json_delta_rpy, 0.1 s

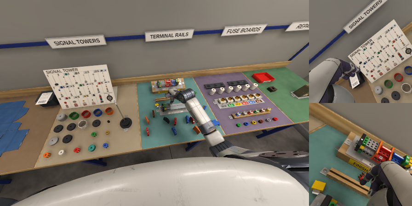R 575 -187 82, 8 20 -98, 100 1 9, 40, tips 15 8 124, 15 84 125, 6 43 75, -9 40 66, -21 39 59. L 374 507 523, 0 0 -100, -100 0 0, 96, tips 15 12 123, 21 -106 124, 4 -106 125, -13 -107 122, -28 -104 102. Base. Head -9 54. Camera 117 -10 704, 58 -9 -81, -15 -99 0

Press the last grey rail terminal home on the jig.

{"right": {"grip": 0.40}}
